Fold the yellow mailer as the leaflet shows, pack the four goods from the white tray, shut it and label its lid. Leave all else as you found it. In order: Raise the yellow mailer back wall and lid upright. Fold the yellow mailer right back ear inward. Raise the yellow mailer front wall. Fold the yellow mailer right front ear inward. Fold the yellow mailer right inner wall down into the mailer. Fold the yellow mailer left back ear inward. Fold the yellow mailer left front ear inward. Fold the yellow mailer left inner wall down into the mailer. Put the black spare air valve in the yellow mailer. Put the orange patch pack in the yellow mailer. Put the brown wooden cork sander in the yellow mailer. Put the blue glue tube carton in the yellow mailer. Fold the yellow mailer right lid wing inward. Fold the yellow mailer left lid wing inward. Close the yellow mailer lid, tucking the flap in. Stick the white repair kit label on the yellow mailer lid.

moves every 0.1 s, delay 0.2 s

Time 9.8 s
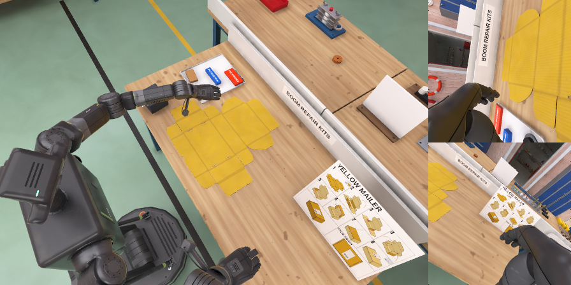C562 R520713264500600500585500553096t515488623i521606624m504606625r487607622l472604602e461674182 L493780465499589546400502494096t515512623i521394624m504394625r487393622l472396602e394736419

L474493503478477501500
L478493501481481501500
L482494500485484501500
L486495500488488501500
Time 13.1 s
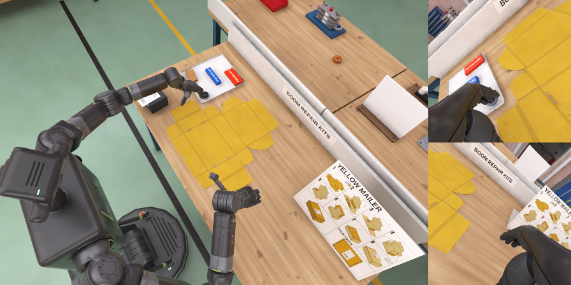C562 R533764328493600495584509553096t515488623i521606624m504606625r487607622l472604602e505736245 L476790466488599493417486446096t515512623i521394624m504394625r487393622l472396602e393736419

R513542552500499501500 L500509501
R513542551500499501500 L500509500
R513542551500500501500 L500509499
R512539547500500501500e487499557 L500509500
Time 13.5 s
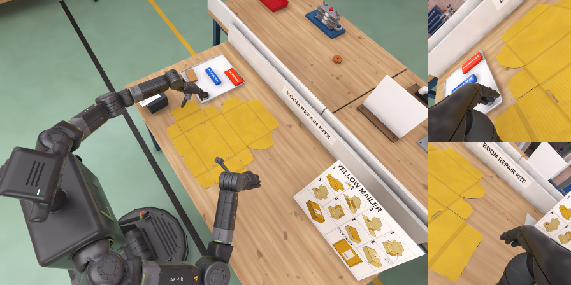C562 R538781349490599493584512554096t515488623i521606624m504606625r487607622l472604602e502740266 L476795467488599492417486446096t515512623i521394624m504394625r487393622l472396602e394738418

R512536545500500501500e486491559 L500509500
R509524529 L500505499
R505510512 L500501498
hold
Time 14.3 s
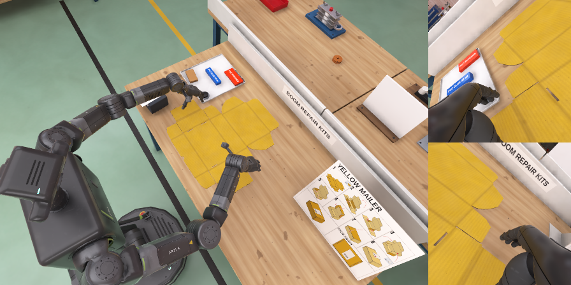C562 R542798370489599492583514554096t515488623i521606624m504606625r487607622l472604602e496739287 L477799467488599493417486446096t515512623i521394624m504394625r487393622l472396602e396739417

R500498499 L500497499
R500497498
L499497498
hold
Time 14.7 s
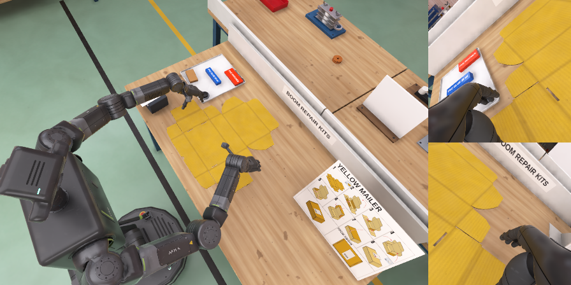C562 R542798370489599492583514554096t515488623i521606624m504606625r487607622l472604602e497738287 L477799467488599492417486446096t515512623i521394624m504394625r487393622l472396602e396739417

R499499498
hold
R498504499 L499502498
R496514500 L499511496
R494523500 L498519495
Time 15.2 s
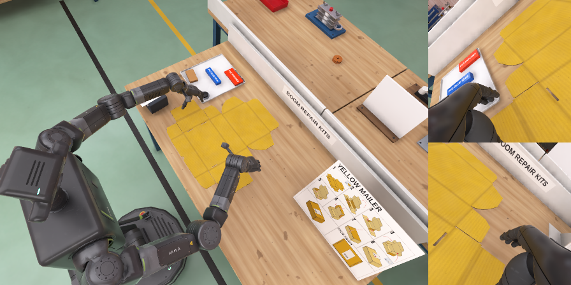C562 R542797370489599493583514554096t515488623i521606624m504606625r487607622l472604602e497739287 L477799467489599493417486446096t515512623i521394624m504394625r487393622l472396602e395739417

R493525501 L498521496
R495521500 L498517498
R496515499 L499513498
R496510497 L498508497
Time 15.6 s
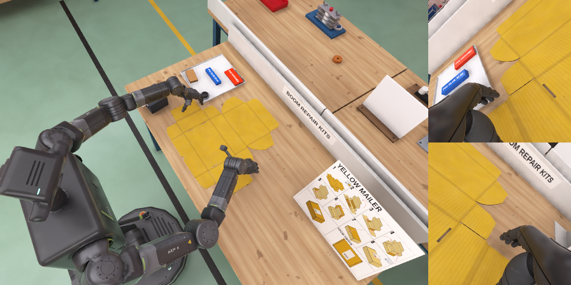C562 R540806370488599492583514554096t515488623i521606624m504606625r487607622l472604602e493742289 L476806466488599492417486446096t515512623i521394624m504394625r487393622l472396602e397741415

R493505494 L496505495
R490504489 L493506491e491501503
R490503483 L492505485e487503504
R491503477m500495501 L491504478
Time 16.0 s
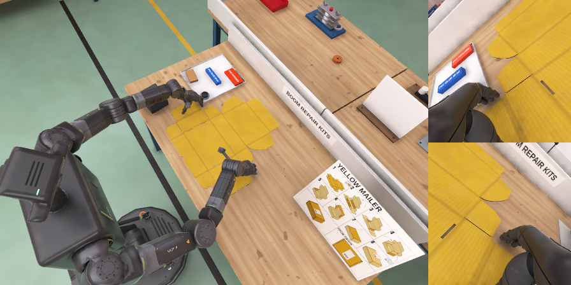C562 R539809369490599493583512554096t515488623i521606624m504610624r487607622l472604602e493744287 L476809465490599493417488446096t515512623i521394624m503392624r487393622l472396602e395742415

R492503471m500494502 L491504470m502506502
R491503466 L489504466498501503500m502507502
R490503461m499494502 L489504462m503508502
R489503459m499494501e505505460 L488504460m503509503
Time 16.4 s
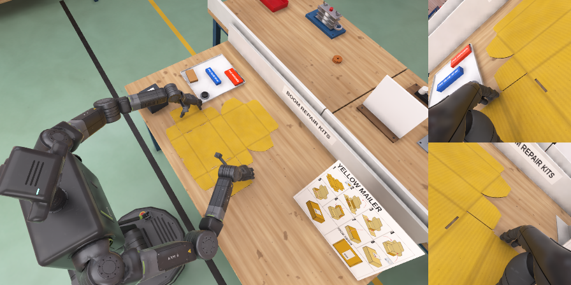C562 R536809361490599494583512554096t515488623i521606624m505609625r487607622l472604602e495748274 L473809458491599494417489446096t515512623i521393624m503389624r487393622l472396602e386745416

R489503459m499494501 L488504459
R489503459m498494501 L487504459m502508503
R489503459m498494502 L487505459i501501501m501508502
R488503458498501502500 L487505458m501509502
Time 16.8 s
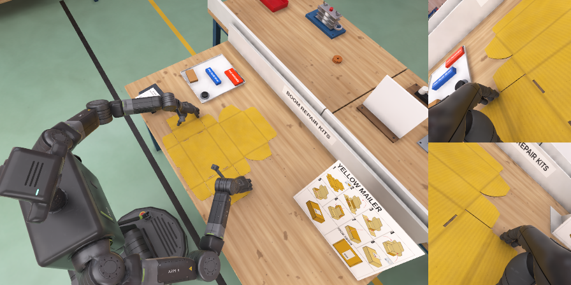C562 R532809349490599494583511554096t515488623i521606624m505607625r487607622l472604602e497750262 L470809445490599494417489446096t515512623i521393624m504391625r487393622l472396602e379747416

R488503458 L487505458
R488503458 L487505458498501503500
R489503458499501502500 L487505458
R489503459 L488505459m501507501
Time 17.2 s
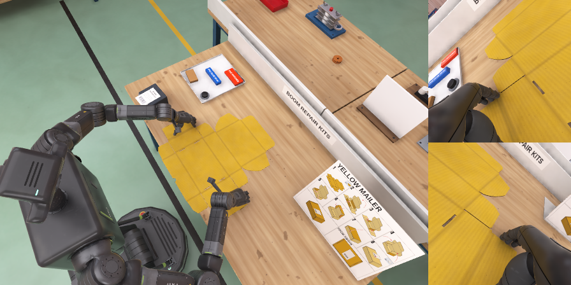C562 R528809332490599494583511554096t515488623i521606624m504606626r487607622l472604602e496750242 L466809429490599494417489446096t515512623i521396625m504393626r487393622l472396602e371750414

R489503459m499496501e495490463 L487505459i500498499
R489503462 L488505461
R490503465 L489504464i500497499
R491503469 L490504468i500496499
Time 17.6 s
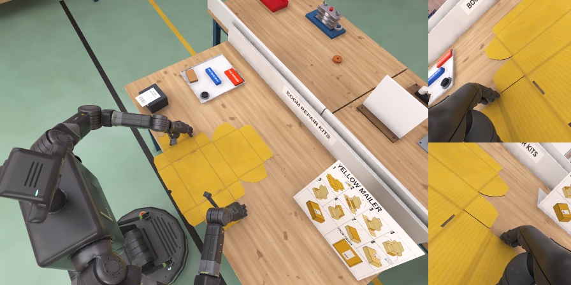C562 R524809317490599494584511554096t515488623i521606624m504605626r487607622l472604602e494747228 L463809414490599495416489446096t515512623i521397625m504395626r487393622l472396602e368753412

R492503473m499497500 L491504473i500495498m501504501
R493503479498501502500 L493504479498501502500
R496503487 L496504487
Lm501504501
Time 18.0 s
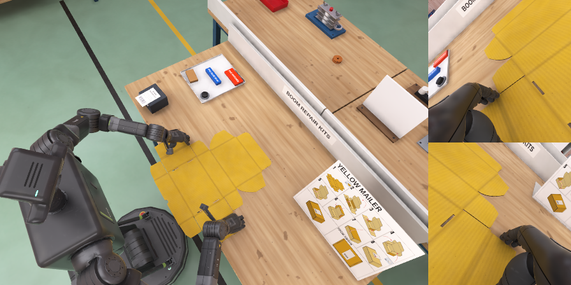C562 R521809306490599494584512554096t515488623i521606624m504606625r487607622l472604602e491744219 L460809403490599494416488446096t515512623i521395624m504395625r487393622l472396602e367755409

Li501496499m502503501
hold
Rt500501501i500498501m500495501r500498500l500499501 L498504498t500498500i501501500m501504500r500502500l500501501
R501496501t500507501i500493501m500491500r500493500l500495503 L497495505t500493502i500509502m500508500r500507500l500505503
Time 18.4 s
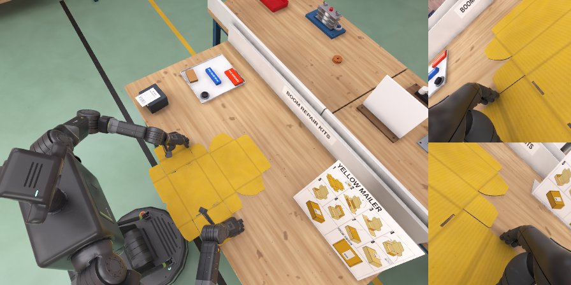C562 R521809304490599493584512553096t515488623i521606624m504606625r487607622l472604602e491743218 L460809401490599494416489447096t515512623i521393624m504395625r487393622l472396602e366755409

R503487504499500502500t500512501i500489501m500487500r500488500l500492504 L496484513t500491501i500511502m500512500r500512500l500508504
R505480508501501503500t500514501i500487500m500488500r500488500l501492504 L496477516500505501500t500492501i500509501m500498500r500510500l500508504
R507479509502502503500i500488500m500487500r500488500l501492504 L497479509500512499500i500505500r500505500l500502501
R509484508503504506500i500488500m500488500r500488500l500492503 L497486497501520498500i500501500m500498500r500502500l500501501
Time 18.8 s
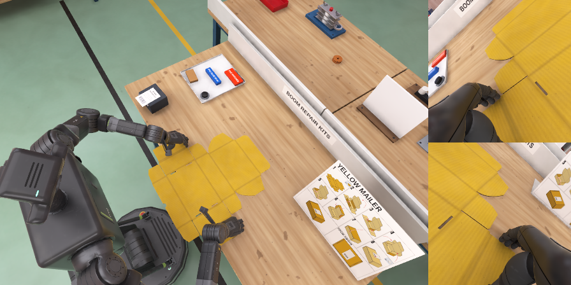C562 R522806305488599493584514553085t515495624i521596625m504595625r488597622l472598606e493742219 L459805404489599493416487447086t515505625i521402625m504404625r488403622l472402606e365752412

R512487507505506509500i500494500m500494500r500489500l500491502 L498491487502526497500t500493501i500503501m500508500l501501500e492485510
R514491506507508511500t500501498i500495500m500495500r500495500l500492501 L499495481503529496500t500499500i500501500m500501500l501500500e492486509
R515494506508509513500t500507499i500496500r500497500l500494500 L499496480503530495500t500499500i500502500m500503500l501500500
R516495506509510514500t500502500i500497500m500499500 L499497480502531496500t500497500m500502500l499499500
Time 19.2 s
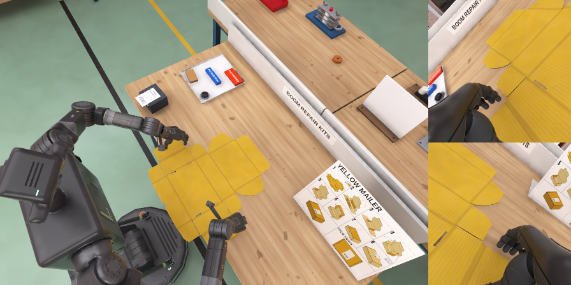C562 R525800309479598499586519548065t515504625i521584625m504583625r488583622l472587609e495741221 L458800403490600499404490474079t515499625i521406626m504403625r488406622l473406607e362746416

R516494507510510514500t500516499i500490499m500495499 L498496481502531496500t500482500i499508501m500507500
R516494506509511513500t500503500i500499500m500499500 L499495482502530496500t500501500i500499500m500502500
R515494506509511513500t500502500i500500501 L498496481502530495500i500498499m500501500
R515495506509511514500t500498500i500504500 L499496481503531495500t500510499i500496499
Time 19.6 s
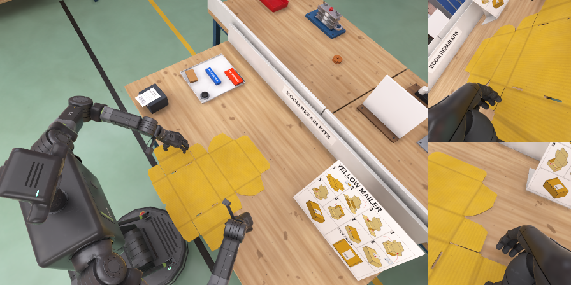C562 R531798312461591515587531539049t515514624i521576625m504579625r488581622l472583609e496741224 L458799395497600505401496515066t515490625i521411626m504406625r488406622l472405607e361741419

R515496506509510514500i500502500 L498497481503531495500
R515496507509510514500 L499496480503531496500
R514496506509510514500e504501510 L499497479502530496500
R514495506509511514500 L502498475503526495500
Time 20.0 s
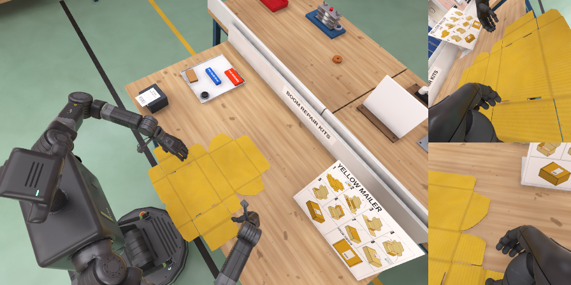C562 R537796316448579532585543531051t515513624i521580625m504580625r488581622l472583609e497743228 L458798388506599509416501555078t515499624i521407625m504406625r488406622l472406607e363739420

R514495506509511513500 L504501469504522495500
R514496506509510513500 L507504460504517494500
R513496506509510514500 L510507452504511494500
R514496506509510514500 L513510444504506493500
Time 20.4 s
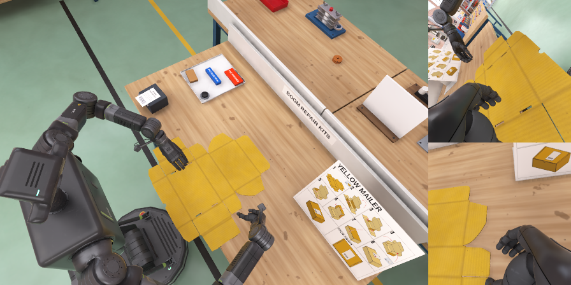C562 R542794319440563549579556525052t515513624i521580625m504580625r488581622l472583609e498744232 L460798377516598510440502580078t515499624i521407625m504406625r488406622l472406607e369742419

R513496507509511514500 L516512439505502492500
R513496507509511514500 L514514445504501493500
R512496507509510514500 L510515456503500494500
R512496507508510513500 L504516475
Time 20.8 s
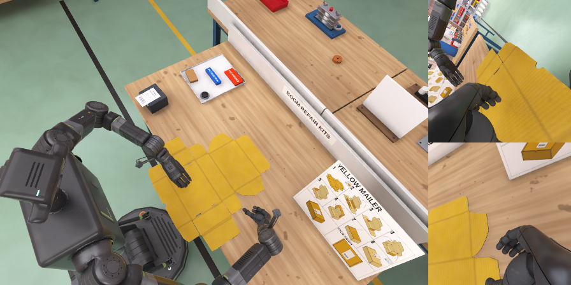C562 R548792322437544564570568522052t515513624i521580625m504580625r488581622l472583609e498745239 L467802355526596514446502584078t515499624i521407625m504406625r488406622l472406607e379755410

R512496508508510513500 L499517489501500498500
R510498509508510513500 L497514499
R506501512507509511500 L497510500
R497510517505506507500 L499508501
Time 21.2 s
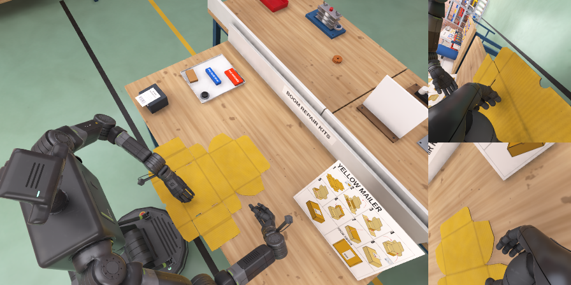C562 R553790326441524577559578521052t515513624i521580625m504580625r488581622l472583609e499746246 L469809346530594517446502584078t515499624i521407625m504406625r488406622l472406607e380760404

R490516522 L499510501
R489515518501501501500 L499508501
R494507510
L498502501
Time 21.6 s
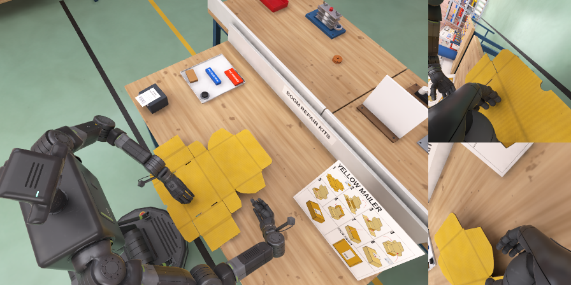C562 R552794333444514582553581522052t515513624i521580625m504580625r488581622l472583609e497749252 L469812346530594517447501584078t515500624i521407625m504406625r488406622l472406607e380761403

hold
hold
hold
hold
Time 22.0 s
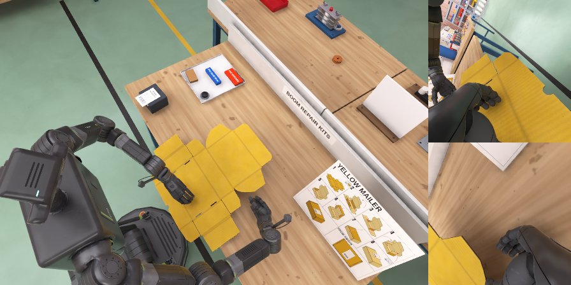C562 R551795334445514582553582522052t515513624i521580625m504580625r488581622l472583609e497750252 L469812346530594517447502585078t514500624i521407625m504407625r488406622l472406607e380761403

R499499501
hold
hold
Lt502499501
hold
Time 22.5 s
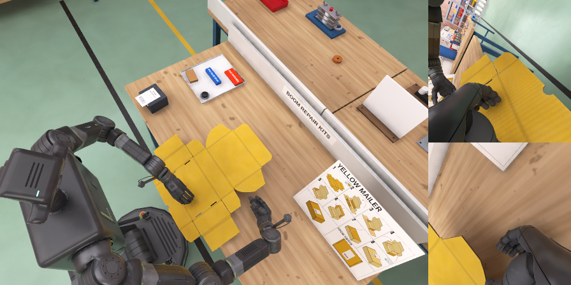C562 R551795334445514582553582522052t515513624i521580625m504580625r488581622l472583609e497750252 L469812346530594517447502585078t514500624i521407625m504407625r488406622l472406607e380761403

hold
hold
R492497511
R484495521 Lt501499500i500502500m500501500
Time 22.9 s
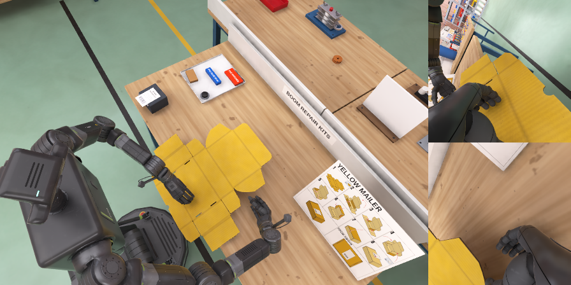C562 R551795334445514582553582522052t515513624i521580625m504580625r488581622l472583609e497750252 L469812346530594517447502585078t514500625i521407625m504407625r488406622l472406607e380761403

R479494526 Lt501494501i500504501m500502500
R479494526 Lt501490501i500506501m500503500
R481493524
R482492522e499501500 L499500502i500502500
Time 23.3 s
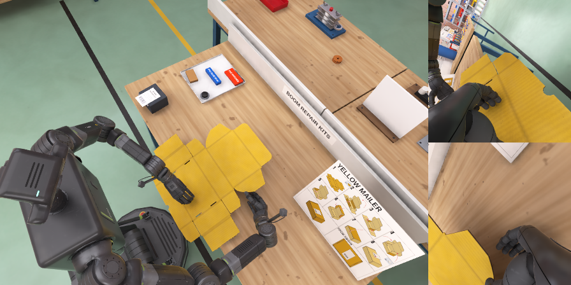C562 R546794342445514582553582522052t515513624i521580625m504580625r488581622l472583609e495752252 L469812346530594517447502585076t514499625i521410626m504407625r488406622l472406607e380761403

R487490513 L500493502t501493500
R491487506 L503485504500500499500t501496500i500498500
R496491500 L512483508501499497500t500507498i500494499m500497500
R497493500 L520486513502499495500t500509499
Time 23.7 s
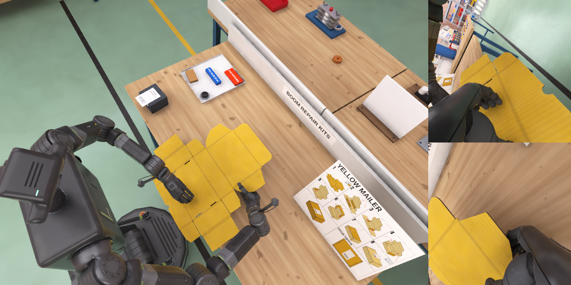C562 R539791349445514582553582522052t515513624i521580625m504580625r488581622l472583609e495753251 L469811346530594517446501584066t515492626i521413626m504410625r488406622l472406607e380760404

L525492516503500495500t500507499
R499498499500499500500 L524496515503500495500
R498500499501498498500 L518501512503500496500
R497500499502498495500 L511506508502500496500
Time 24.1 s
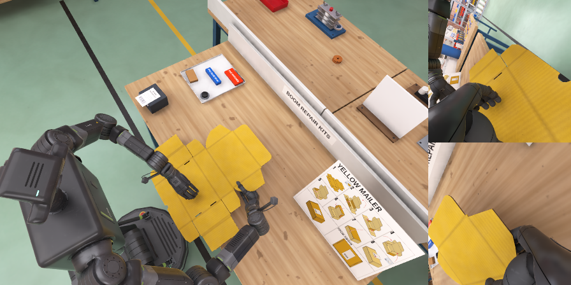C562 R539789349445514582553582522052t515513624i521580625m504580625r488581622l472583609e495752250 L477806352535591521446502584078t515500624i521407625m504407625r488406622l472406607e384758405

R496500498502498494500 L505510504
R496499498502498494500 L502513502501500498500
R496499498503497493500 L501516503
R496498497504496492500i500497500 L501518504501500499500t499497501
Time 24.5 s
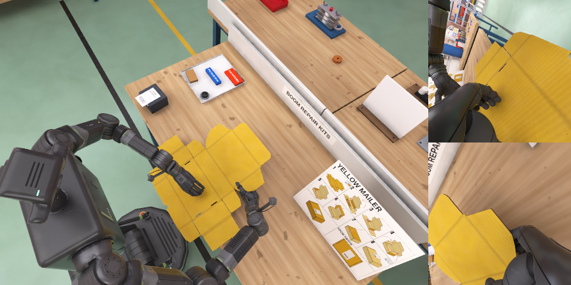C562 R538789348443515581557578526053t515513624i521582625m504580625r488581622l472583609e494753249 L481808354539589523446502584080t516502624i521407625m504407625r488406622l472406607e385759404

R494493496505494491500i500496500 L501517504t499496501i501499501
R492489495506492489500 L500515503t500496501i502499501
R489487493507491488500i500495500 L500514504501500501500t501495501i503498501
R487486491508490487500m500498500 Lt502495501
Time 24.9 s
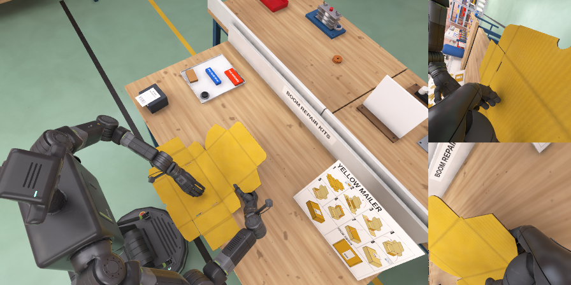C562 R535788347440517578564569534053t515514624i521583626m504582625r488581622l472583609e492755245 L482810354541588523446503584080t513502624i519408625m504407625r488406622l472406607e385759404

R486488490508490487500 Lt503495501i504497500
R485489490509489487500i500495499m500498500 Lt504495501
R485490489509489487500m500498500 Lt505495501
R486490489509490488500 Li504498500
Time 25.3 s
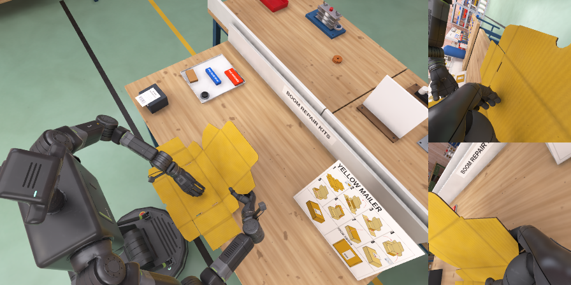C562 R530783342433521572569553549052t515514624i521581626m504581625r488581622l472583609e489757240 L482810354542588523446504584079t512501624i519408626m504407625r488406622l472406607e385759404

R491494493506494493500 Lt505494501i505498500
Lt506494501
Li505498500
R502500501i501498500 L499514502
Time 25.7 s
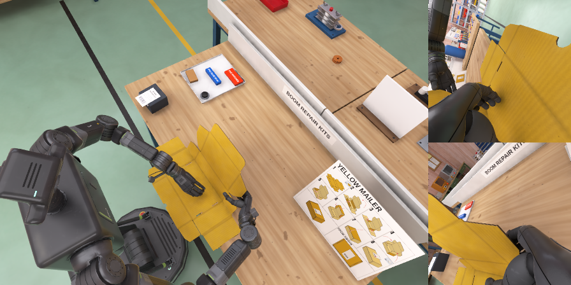C562 R524780338429523566569538562051t515514624i521579625m504580625r488581622l472583609e487758236 L482810354542588523446504584079t513501624i520407625m504407625r488406622l472406607e385759404

Lt506494500i504498500
hold
R497499497503497497500 Lt506493500i504498500
R489498491509491492500i500499501m501499500 Lt507493501
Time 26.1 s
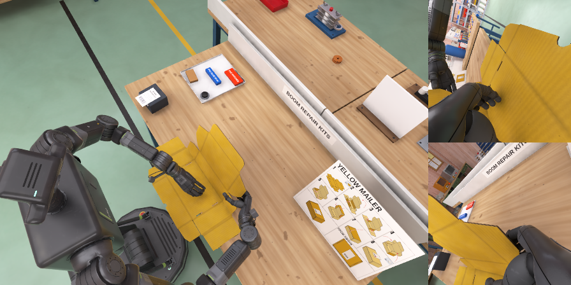C562 R525780338428523566569538562051t515514624i522579625m504580625r488581622l472583609e487758237 L482810355542588523446504584079t514501624i521407625m504407625r488406622l472406607e385759404

R483498486513487487500
R482499486514486485500m501499499
R484502488513485484500i499498500 Lt507493501
R486505490512485484500
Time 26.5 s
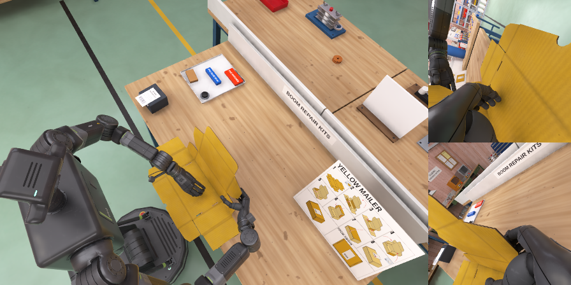C562 R520779334424524560564521574052t515514624i522580626m505580626r488581622l472583609e483761235 L482810355542588523446504584079t514501624i521406625m504407625r488406622l472406607e385759404

R488507491512485484500 Lt507492501
R489509492512484484500m499500500
R491510494512484484500 Lt508492501
R493511495512484484500
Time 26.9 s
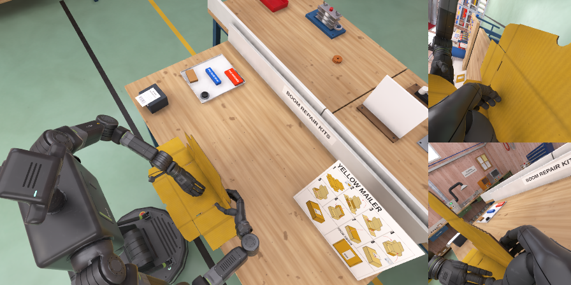C562 R514781329419532549549494587051t515514624i521580626m505579625r488581622l472583609e482763238 L482810355542588523446504584079t514500624i521406625m504407625r488406622l472406607e385759404

R494511496512484485500 Lt508492502i504499500
R494511496511485487500i500498499
R496508498508489490500m500501501
Lt508492501
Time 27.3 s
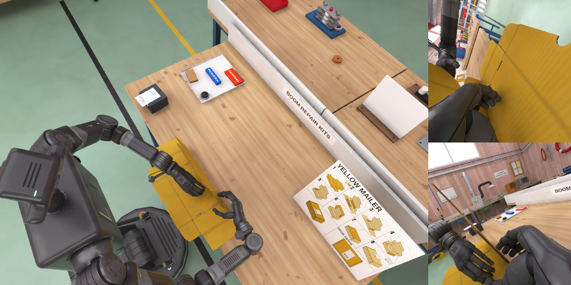C562 R510785327417542537526470592051t515514624i521580626m504580625r488581622l472583609e484762246 L482810355542588523446503584079t514500624i521406625m504407625r488406622l472406607e385759404

R501502500 Li503499501
R501501500 Lt508491501
hold
R501501500500500500500
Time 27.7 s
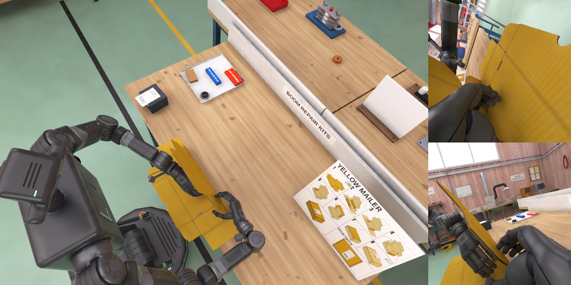C562 R509787326417545534517464592052t515514624i521580625m504581626r488581622l472583609e485762247 L482809355542588523446503584079t514500625i521406625m504407625r488406622l472406607e385759404

Lt509491500
hold
Ri500499501 Li503500500
R502500501
R503498501497503504500
